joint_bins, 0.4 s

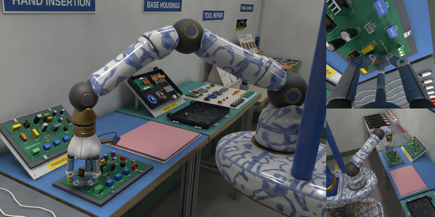R joints -37 60 27 70 -28 56 -61, 417 458 15, 0 0 -100, -63 78 0, 5, tips 0 -12 147, 6 4 145, -10 7 147. Torso joints 509. Base. Camera -248 958 510, 60 -74 -31, -77 -64 5

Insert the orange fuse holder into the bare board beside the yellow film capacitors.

128 128 128 128 128 128 128 20 128 123 128 131 130 128 125 131 128 128 128 128 128
